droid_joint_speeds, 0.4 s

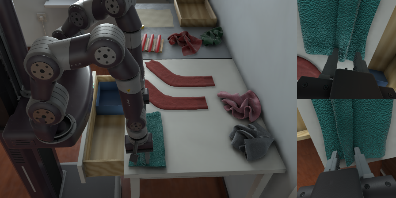R joints 1 11 52 109 -1 3 -90, 339 -194 160, 8 0 -100, 100 0 8, 36. L joints -29 38 12 126 -67 2 7, 336 47 161, 7 0 -100, -100 -1 -7, 36. Torso joints 670. Base. Camera 316 -795 1015, 5 74 -67, 100 -5 2

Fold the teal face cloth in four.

[0.01, -0.18, 0.10, 0.09, 0.13, 0.01, -0.14, 0.62, -0.05, -0.18, 0.16, 0.03, -0.03, -0.01, 0.08, 0.62, -0.017, 0.000, 0.000, 0.000]
